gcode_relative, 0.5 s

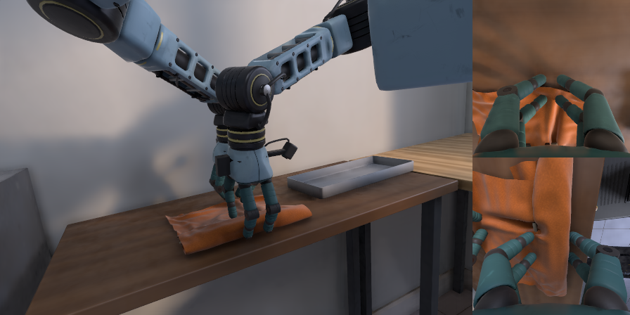R 362 96 24, 15 -3 -99, -98 16 -16, 49, tips 19 -33 131, 19 32 131, -19 32 131, -19 -33 131. L 504 43 17, 13 -2 -99, -19 -98 0, 15, tips 18 16 131, 19 -15 131, -19 -15 131, -19 14 131. Base. Camera -17 326 216, 85 -49 -18, -51 -85 -11

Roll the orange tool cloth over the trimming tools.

T1 G91 G1 X0.0 Y0.0 Z0.0 A0.0 B0.0 C0.0 S48.3
T1 M100 (thumb) -1.0 1.1 0.1
T2 G91 G1 X5.7 Y-1.0 Z0.1 A0.0 B0.0 C0.0 S15.3
T2 M100 (middle) 0.0 -2.9 0.4
T2 M100 (ring) 0.0 2.6 0.2
